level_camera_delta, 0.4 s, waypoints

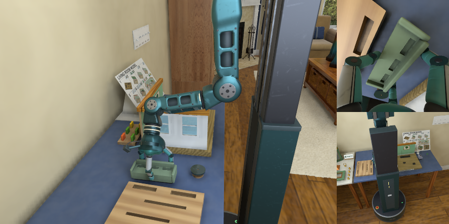R -81 592 705, 0 100 0, 21 0 98, 87, tips 0 -40 154, 50 29 153, -50 29 152. Base. Camera 631, -2 44 90, 100 5 0

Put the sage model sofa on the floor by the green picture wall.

R500479500500500500485t500520495i489493500m511493500 B500500500
